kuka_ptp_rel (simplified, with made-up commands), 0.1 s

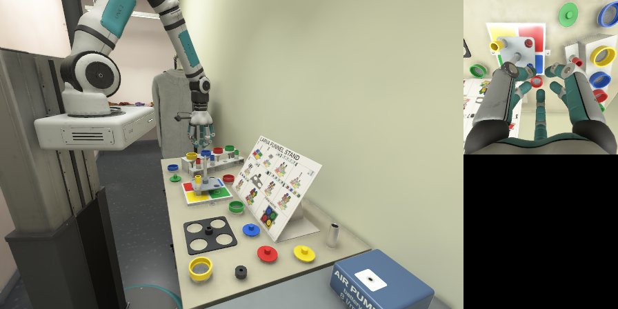R joints -47 23 128 0 30 -6, 333 293 205, -1 -1 -100, 61 80 -2, 35, tips 0 -26 147, 24 -8 146, 15 21 147, -15 21 146, -25 -8 147. Torso joints 865. Base. Camera 406 -648 473, 7 94 -32, 100 -7 2

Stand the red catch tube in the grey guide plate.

PTP_REL {A1 -2.09, A2 2.52, A3 -2.48, A4 0.02, A5 -0.15, A6 2.28}
GRIP(35.3)
